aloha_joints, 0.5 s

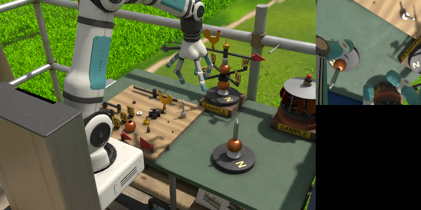R joints 5 14 104 -1 60 21, 569 -50 296, 3 -3 -100, 90 -43 4, 65, tips 0 -46 147, 113 -37 129, 22 30 147, -22 31 147, -113 -37 129. Torso joints 652. Base. Camera -421 -590 901, 68 49 -54, 56 -83 -5
[0.088, 0.237, 1.816, -0.026, 1.052, 0.364, 0.41, 0.000, -0.046, 0.147, 0.113, -0.037, 0.129, 0.022, 0.030, 0.147, -0.022, 0.031, 0.147, -0.113, -0.037, 0.129, 0.652, 0.000, 0.000, 0.000]

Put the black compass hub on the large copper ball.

[-0.127, 0.340, 1.804, -0.031, 0.955, 1.103, 0.34, 0.000, -0.035, 0.147, 0.113, -0.037, 0.129, 0.021, 0.028, 0.146, -0.021, 0.028, 0.147, -0.113, -0.037, 0.129, 0.652, 0.000, 0.000, 0.000]
